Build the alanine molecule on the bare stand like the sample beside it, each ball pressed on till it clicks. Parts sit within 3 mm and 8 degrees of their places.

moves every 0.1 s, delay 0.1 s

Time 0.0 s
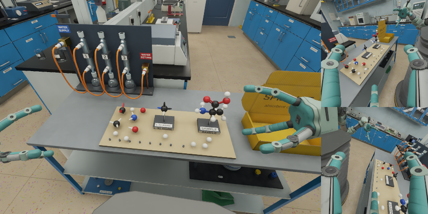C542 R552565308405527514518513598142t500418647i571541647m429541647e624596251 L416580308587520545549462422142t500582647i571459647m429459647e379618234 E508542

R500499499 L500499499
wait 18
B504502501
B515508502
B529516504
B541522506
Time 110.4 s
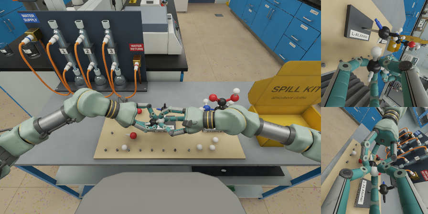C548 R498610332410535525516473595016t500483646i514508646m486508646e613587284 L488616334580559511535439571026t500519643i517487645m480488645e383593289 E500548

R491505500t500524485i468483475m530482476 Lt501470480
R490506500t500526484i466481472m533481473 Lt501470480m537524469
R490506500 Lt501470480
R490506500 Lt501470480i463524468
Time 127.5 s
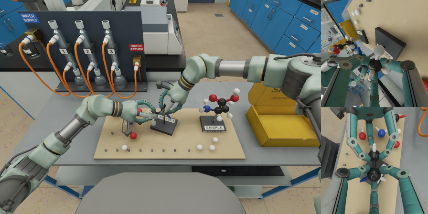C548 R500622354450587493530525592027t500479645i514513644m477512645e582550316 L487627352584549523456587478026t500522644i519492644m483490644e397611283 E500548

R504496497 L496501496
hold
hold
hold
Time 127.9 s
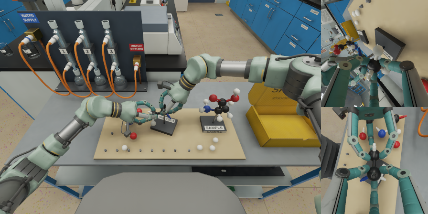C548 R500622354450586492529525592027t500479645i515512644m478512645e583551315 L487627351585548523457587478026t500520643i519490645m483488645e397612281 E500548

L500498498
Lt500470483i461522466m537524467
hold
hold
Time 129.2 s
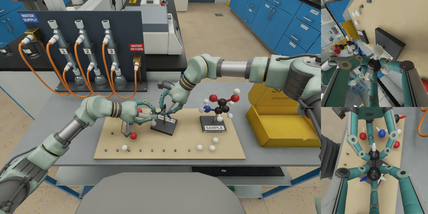C548 R500622354450586492529525592027t500479645i515512644m478512645e583551315 L487627351585548523457587478029t500522644i521489646m482487646e397612281 E500548

Lt500503500i502499500m498499500
hold
R502497499 Lt500501500
Lt500501501i502499500m497499500
Lt500502501i502498500m496499500
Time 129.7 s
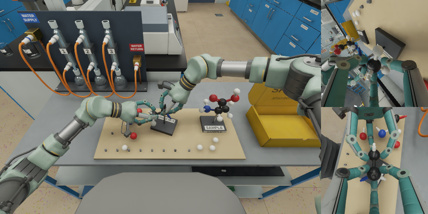C548 R500622354450586492529526592027t500479645i515512644m478512645e583551316 L487627351585548523457587478035t500525644i523488646m479486646e397612281 E500548

Lt500503501i502498500
L497498499t500503501i502498500m497500501
L492497497
R503494499 L484493495t500502501
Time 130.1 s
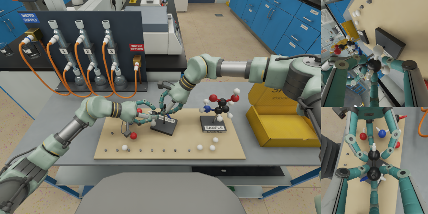C548 R500622354450586492529526592027t500479645i515512644m478511645e583551316 L487627351585548523457588478042t500528646i525486646m475485646e397612281 E500548

R503491499500501500500 L478489493501501501500t500502500i501499500m499499500
R503486498500506501500 L474487493506505505500t500503500i502499500m498499500
R501482497500512501500 L475488494513510509500
R500482495500521501500i465478468m541476468 L478493497520516514500
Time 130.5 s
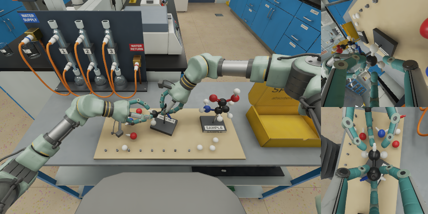C548 R501620353449586493532526591028t500479645i515512644m477512645e584550315 L479624349584549523454587482046t500531646i527485646m473484647e391609279 E500548

R498485494500529500500 L482497499525520517500
R498491493500535500500 L485501501527523519500
R497493493500537501500i467476469m543478466e503489498 L488502503527525518500
R497494493500536501500e499495500 L489503503525525518500
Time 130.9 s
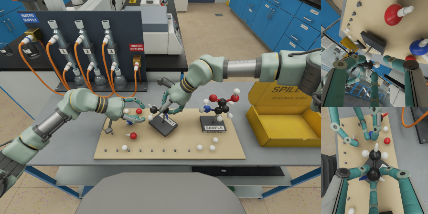C548 R500618353450586510560525576028t500479645i512514644m475510646e588545314 L473624350579559519438577518048t500532646i528484646m473484647e385602282 E500548

R497495493500537501500e495499502 L489503503525526518500
R497495492499539501500e491500504 L489503503526529518500
R496496492500543501500e484501507 L488503503527532519500
R495495492500546501500i469475469m545479465 L487504503527536520500
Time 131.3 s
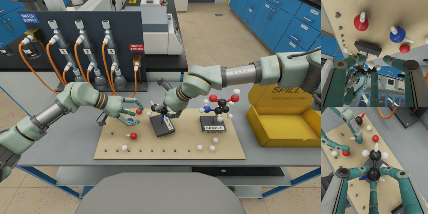C548 R499618351459586530586526544028t500479645i513514644m475510646e587544314 L469626351571569514437552558048t500532646i528484646m473484647e384594287 E500548

R495495493500549501500 L486504503528539520500
R494495493500550501500 L485504504527542520500
R494496493501550500500 L485504504526544519500
R494497493501548500500 L485504504524545519500
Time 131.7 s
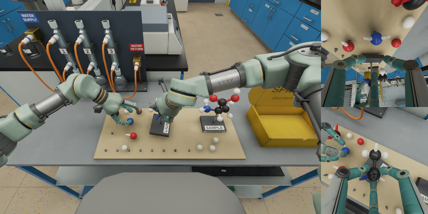C548 R498618350481586546596526491028t500479645i513513644m476511646e578545317 L464628352559580509464516592048t500532646i528484646m473484647e384586292 E500548

R494498494501544500500 L486504504522546518500
R496502495500535500500 L486504504520546517500
R498505495500524500500e469503504 L488504504517544515500
R500507496500513500500e482504502 L490503502513536512500e511484515
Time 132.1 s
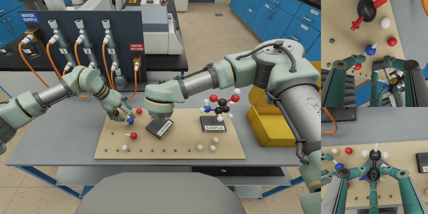C548 R496620349505586550581526448028t500479645i513513644m476511646e561545321 L458631354545589503516489598048t500532646i528484646m473484647e386577298 E500548

R501505497i469474469m545480465e492504501 L494501501509527509500
Re496503500 L497501499505516505500
Rt500532479i467476469m542481467
L500498499501502501500
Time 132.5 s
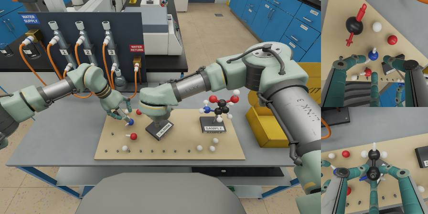C548 R496622349508586550576527441027t500477645i516510644m478510645e556546322 L456632355536593499546483587048t500532646i528484646m473484647e388573302 E500548

hold
Rt500534478i466478469m541481469
hold
R501495497500500500500
hold
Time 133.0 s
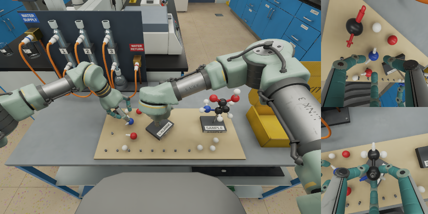C548 R496622349508586550576527441027t500477645i516510644m479511645e556545322 L456632355536593500547482587048t500532646i528484646m473484647e388572302 E500548

hold
Ri465478468m540479468
R501495498500500500500
hold
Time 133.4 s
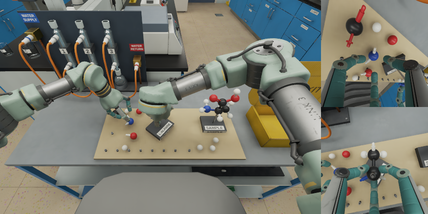C548 R496621349509586550576527441027t500478645i516510644m479511645e556545322 L456632355536593500546482587048t500532646i528484646m473484647e388572302 E500548

hold
hold
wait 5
R501498498t500521489i476485484m527485484
Rt500504498i495497498m505497498
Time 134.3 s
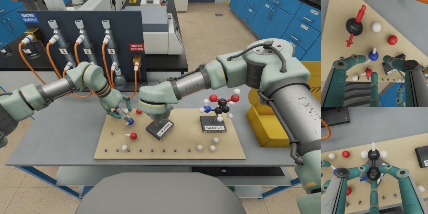C548 R496621349509586550576527441027t500478645i516511644m478511645e556545322 L456632355536593500546482587048t500532646i528484646m473484647e388572302 E500548

R501498498t500499500i501500500m499500500
Rt500498500i501501500m498501500
Rt500497500i502501500m498501500
Rt500495500i507504500m496503500
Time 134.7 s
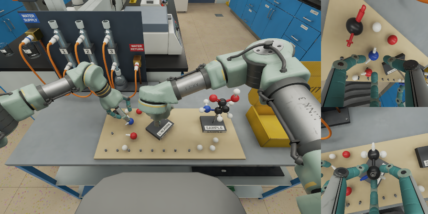C548 R496621350509586550576527441033t500475646i518512646m476512646e556545322 L456632355536593500546482587048t500532646i528484646m473484647e388572302 E500548

Rt500494500i509504500m496503500
Rt500496501i507503501m498503501
Rt500497501i504502501m499502501
Ri502501501
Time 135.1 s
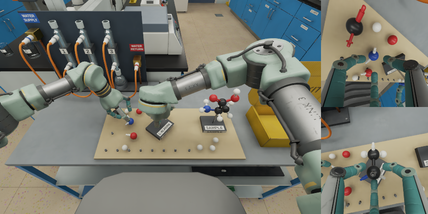C548 R496621350509586550576527441047t500468646i526516646m472516646e556545322 L456632355536593500546482587048t500532646i528484646m473484647e388572302 E500548

R501499498
R502497495500499499500i501500500
R502492492
R501481490
R502472487499501501500t500505500i496497500m505497500
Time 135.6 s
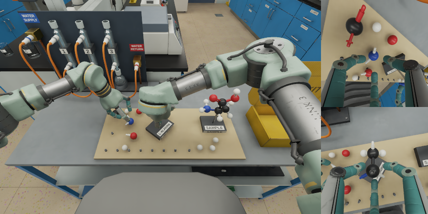C548 R496619348509586550577526442048t500468647i528516646m472516647e556543322 L456632355536593500546482587048t500532646i528484646m473484647e388572302 E500548

R507469481497505504500
R515473473494510507500t500502499i498499499m503498499
R526480463491517511500t500511496i485492494m515492494
R535487456488523515500t500503500i496498499m504497499
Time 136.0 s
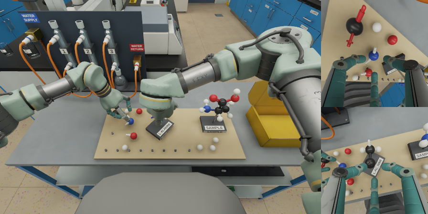C548 R499611342508588546571527436038t500472646i524514646m477513646e560539321 L456632355536593500546482587048t500532646i528484646m473484647e388572303 E500548

R543494452485528518500t500509497i489493495m512493495
R548499452484532519500t500495502i507504503m493504503
R552504456483535520500i507504503
R555509463483538520500
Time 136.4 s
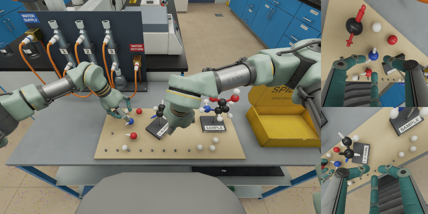C548 R512610326501595530541527413026t500477645i518510644m483510645e577543318 L456632355536593500546482587048t500532646i528484646m473484647e388572303 E500548

R559515474483540519500
R561521485484541518500
R561527498485540517500
R559531508487538515500 L500499499
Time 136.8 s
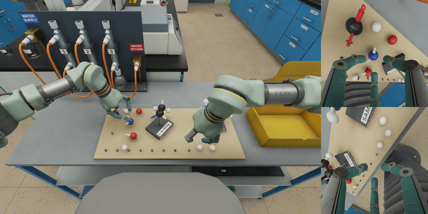C548 R531615317488598513492512401037t500473646i523513646m477513647e604557304 L455632356536593500546482587048t500532646i528484646m473484647e388572303 E500548

R556534518488536513500
R553535524490534511500
R549534527491532509500
R543530526493528507500
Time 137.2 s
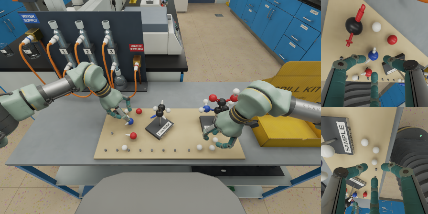C548 R549627323477597507451494413038t500473646i523513646m477513647e622567284 L455632356536593500546482587048t500532646i528484646m473484647e387572303 E500548

R533523521495521505500
R522516515497514503500
hold
hold
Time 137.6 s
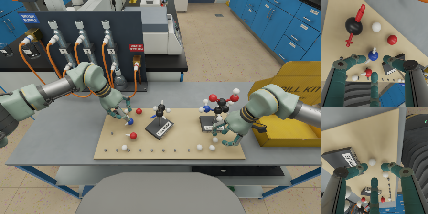C548 R560635330472596506432485428038t500473646i523513646m477513647e626571276 L455632356536593500546482587048t500532646i528484646m473484647e387572303 E500548

hold
hold
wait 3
R498498499
R497498499
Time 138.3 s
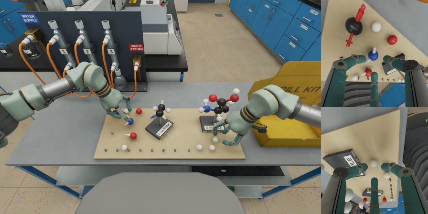C548 R561635330473596507432486428038t500473646i523513646m477513647e626571276 L455632356536593500546482587048t500532646i528484646m473484647e388572303 E500548

hold
hold
hold
R498505500500501501500t500501500i499500500m501499500 L501503499
R497512501t500502499i497498499m504498499 L502508499
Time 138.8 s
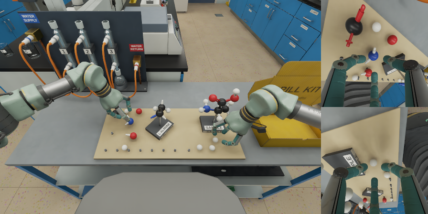C548 R560635330473596507432486428038t500473646i523513646m477513647e625571276 L455632356536593500546482587048t500532646i528484646m473484647e388572303 E500548

R495521502501501501500t500507498i491495497m509495497 L504515499
R495526502501501501500t500502499i498499499m503498499 L505519500500501500500
R495524501t500506498i493496497m507496497 L506521499
R496519500t500497502i504502502m496503502 L505520499
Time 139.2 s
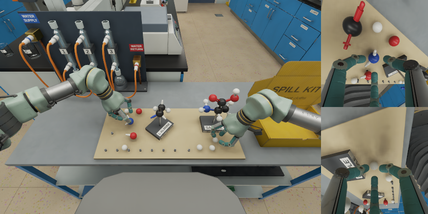C548 R559641331472596508431485429026t500478645i518510645m483510645e624574277 L456636356536593500547483587048t500532646i528484646m473484647e389575303 E500548

R498510500t500497502m495503502 L503516499
L502511499
hold
hold
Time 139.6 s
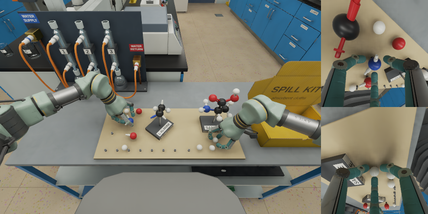C548 R558646332471595508431485429031t500477646i520512646m479512646e623577277 L458642356536593499547483586048t500532646i528484646m473484647e391578303 E500548

Rt500497501i502501501
Rt500502501i498499501m503498500 L500499499t500497500i497501500m504502500
Rt500503501i497498501m504497500 Lt500489500i490505500m510506500
Rt500504500i496498500 Lt500489500i490505500m510506500
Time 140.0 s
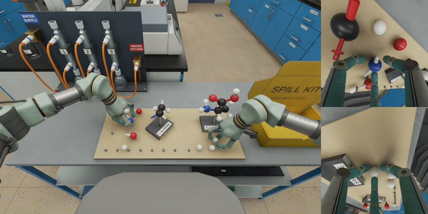C548 R558646332471595508431485429030t500478646i520512647m480512647e623577277 L458643356536593499547483586044t500530646i526485646m474485647e391579303 E500548

Rt500505500i495497500m504498500 Lt500497500i498501500m502501499
Rt500505500i495497500m504498500 Lt500497499i495503498m506504497
Rt500505500i496497500m504498500 Lt500492496i490506495m512507494
Rt500505500i500499500m501500500 Lt500488495i485509493m516509493
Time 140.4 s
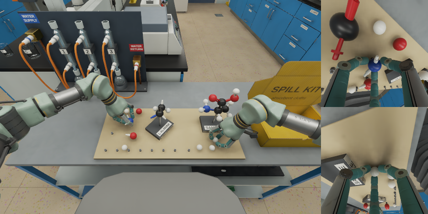C548 R558646332472596508431486429021t500482647i516509647m483509647e623577277 L458643356536593499547483586030t500524646i520488646m480488646e391579303 E500548

Rt500504498i495497497m505497497 Lm514509493
Rt500509495i488493493m512493493 Lt500492496i490505495m510507495
Rt500513492i481490489m518489489 Lt500492497
Rt500513493m518490490
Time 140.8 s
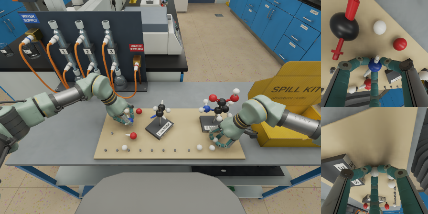C548 R558646332471595508431485429017t500484646i515508646m485509646e623577277 L458643356536593499547483586028t500523646i519489646m481489646e391579303 E500548

hold
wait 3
L498499499
hold
hold
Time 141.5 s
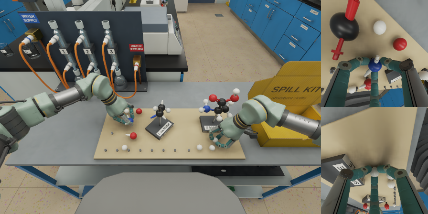C548 R558646332471595508431485429017t500484646i514508646m485509646e623577277 L458643356536593499547483586028t500523646i519489645m481489646e391579303 E500548

Lt500491496i491505496
Lt500489495i490507495m512507494
Lt500488495i488508494m514508493
Lt500487494i486509493m516510492
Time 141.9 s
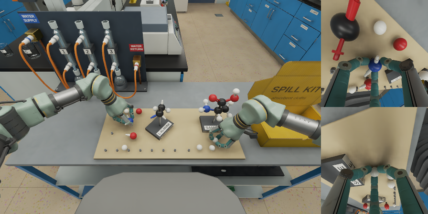C548 R558646332471595508431485429017t500484646i514508646m485509646e623577277 L458643356536593499547482586028t500523646i519489645m481489646e391579303 E500548

R500497499 L499496499
R500494499 L499493499i487508493
R501487498 L500485499500498500500
R501479499501500501500t500508497i487495494m513493494 L502477497499495499500
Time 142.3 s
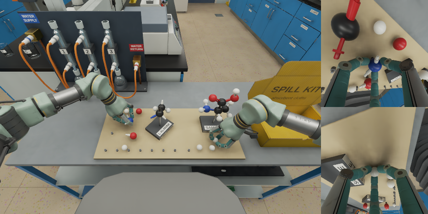C548 R558645331471595508431485429017t500484646i514508646m485509646e623577277 L458642356536593499547483586028t500523646i518489645m481490646e391578303 E500548

R500468498501501503500 L507469493497487498500
R497459497502501506500 L515464486493475497500t500491497i492506497m510507496
R491450496503502509500t500509496m513493493e510481493 L522461481488462495500
R485444496504503513500 L529460476484452493500i492506496m510507495
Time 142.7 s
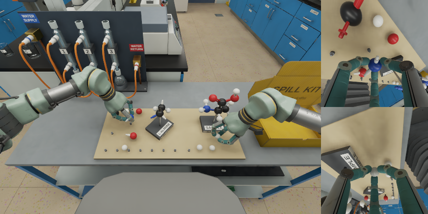C548 R557633331466594510431483430017t500484646i514508646m484509646e626572274 L462631353538592502524487596028t500523646i519490646m481489646e388575302 E500548

R476443496505504515500 L532463473481446491500
R468445495505504516500 L534468472480443490500t500489496i489507495m511508494
R459451495505504516500 L534474471478442489500t500488495i488507494m513509493
R452458496504503515500 L535479472477443488500t500486494i486508493m514510492
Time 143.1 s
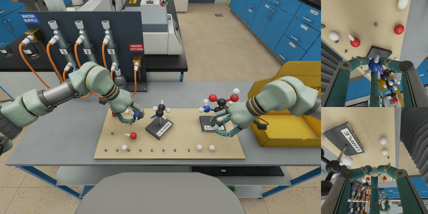C548 R547615330451586517431475432017t500484646i514508646m484509646e628568273 L473620344544589509462510592028t500523646i519490646m481489646e389579301 E500548

R446466496504503514500 L534485472477445487500
R441472496503503513500 L532490474477447486500
R438477496503503513500 L528494477480454487500
R436481496503502512500 L521496482484464489500
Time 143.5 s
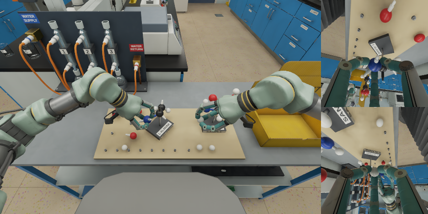C548 R531605330441577522433468433017t500484646i514508646m484509646e625570278 L483616337549586515423535554028t500523646i519490646m482489646e392585301 E500548

R437485497503502511500e467520533 L513498488489477493500
R437488497503502511500e464520533 L506499493494488496500
R443494498503502509500 Lt500491496i492506496m508508496
R452501499502501507500
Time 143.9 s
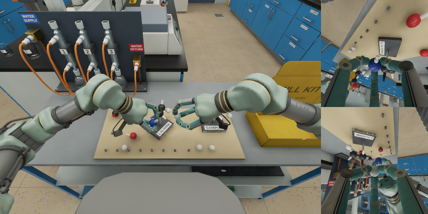C548 R510600329432568526436462433017t500484646i514508646m484509646e615577288 L488615333551584518415546527028t500523646i519490646m482489646e397592300 E500548

R465507500
R478509501501500503500
R489509501
hold
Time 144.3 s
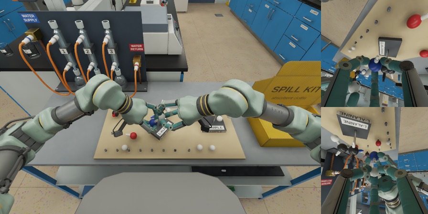C548 R498603330428564527438459433017t500484646i514508646m484509646e605584295 L488615333552584518416546527028t500523646i519490646m481490646e397592300 E500548

hold
R499499499
hold
hold
hold
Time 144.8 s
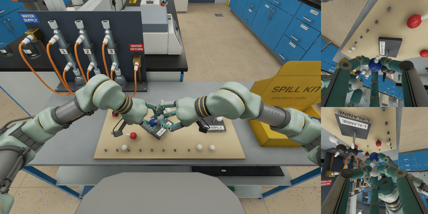C548 R497603330428564528438459433017t500484646i514508646m484509646e604585295 L488615333552584518416546527028t500523646i519490646m481490646e397592300 E500548

R499501499501501499500
R497502499502502498500
R496504498
R496505499
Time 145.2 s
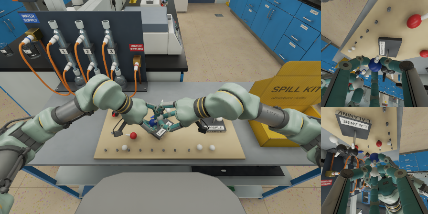C548 R497604330429564529437461433017t500484646i514508646m484509646e604585295 L488615333552584518416546527028t500523646i519490646m481490646e397592300 E500548

R496505500
R496506501
R496505500
R496505500
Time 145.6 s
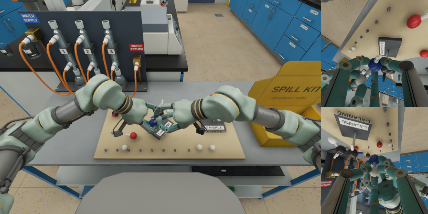C548 R496606331430565530436461434017t500484646i514508646m484509646e602586295 L488615333552584518416546527028t500523646i519490646m481490646e397592300 E500548

R496505500
R496505500
R497504500
R500498499m515493492 Lt500488495i491506496m511508495
